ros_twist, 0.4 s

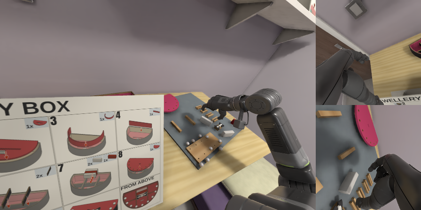R 352 -578 89, 12 -49 -87, 97 23 0, 47, tips 15 4 124, 15 89 126, 6 43 74, -10 40 66, -21 39 60. L 510 84 405, 0 0 -100, -100 0 0, 96, tips 15 12 123, 23 -106 124, 6 -106 125, -10 -40 67, -21 -39 60. Base. Head -38 22. Camera 229 -60 389, 57 -57 -59, -59 -78 19

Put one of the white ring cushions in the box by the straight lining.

right_twist: {linear: {x: 0.001, y: -0.005, z: -0.034}, angular: {x: 0.00, y: 0.00, z: 0.02}}
right_gripper: {position: 0.046}
right_thumb: {thumb_x: 0.000, thumb_y: 0.000, thumb_z: 0.000}
right_index: {index_x: 0.000, index_y: 0.000, index_z: 0.000}
right_middle: {middle_x: 0.000, middle_y: 0.000, middle_z: 0.000}
right_ring: {ring_x: 0.000, ring_y: 0.000, ring_z: 0.000}
right_little: {little_x: 0.000, little_y: 0.000, little_z: 0.000}
left_twist: {linear: {x: 0.000, y: 0.000, z: 0.000}, angular: {x: 0.00, y: 0.00, z: 0.00}}
left_gripper: {position: 0.096}
left_thumb: {thumb_x: 0.000, thumb_y: 0.000, thumb_z: 0.000}
left_index: {index_x: 0.000, index_y: 0.000, index_z: 0.000}
left_middle: {middle_x: 0.000, middle_y: 0.000, middle_z: 0.000}
left_ring: {ring_x: 0.000, ring_y: 0.000, ring_z: 0.000}
left_little: {little_x: 0.000, little_y: 0.000, little_z: 0.000}
cmd_vel: {linear: {x: 0.000, y: 0.000}, angular: {z: 0.000}}
head: {pan: 0.00, tilt: 0.00}
